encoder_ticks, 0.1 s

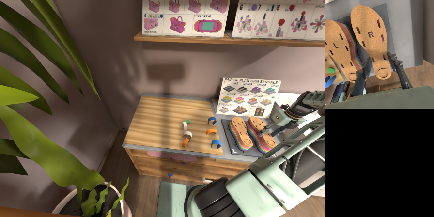R joints 59 53 18 71 -16 59 -39, 441 -460 109, 0 1 -100, 0 -100 -1, 55. Torso joints 377. Base. Camera 0 144 715, 69 8 -72, 12 -99 0
2714,2651,2252,2851,1864,2721,1607,55,377,0,0,2048

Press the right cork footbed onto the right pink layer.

2714,2649,2252,2855,1864,2719,1608,45,377,0,0,2048
